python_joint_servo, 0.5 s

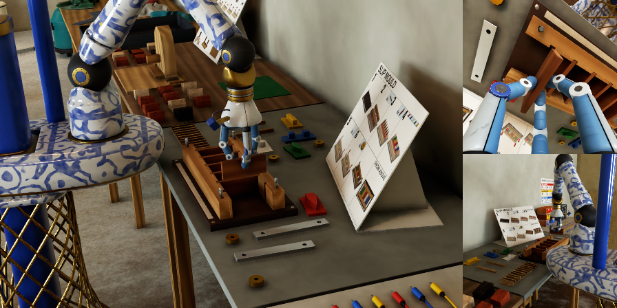R joints 24 32 -25 102 16 51 -154, 396 -318 990, -2 1 -100, -13 99 1, 14, tips 0 -13 147, 13 8 148, -13 8 147. Torso joints 595. Base. Camera 174 -1885 1638, 12 92 -37, 99 -15 -7
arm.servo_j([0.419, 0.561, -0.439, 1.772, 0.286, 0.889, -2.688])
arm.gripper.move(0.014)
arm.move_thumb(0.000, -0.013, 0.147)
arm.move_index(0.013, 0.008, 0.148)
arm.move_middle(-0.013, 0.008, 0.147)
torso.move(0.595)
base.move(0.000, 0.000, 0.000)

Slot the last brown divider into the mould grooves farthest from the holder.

arm.servo_j([0.427, 0.582, -0.424, 1.795, 0.299, 0.837, -2.696])
arm.gripper.move(0.000)
arm.move_thumb(0.000, -0.004, 0.143)
arm.move_index(0.012, 0.000, 0.146)
arm.move_middle(-0.012, 0.002, 0.145)
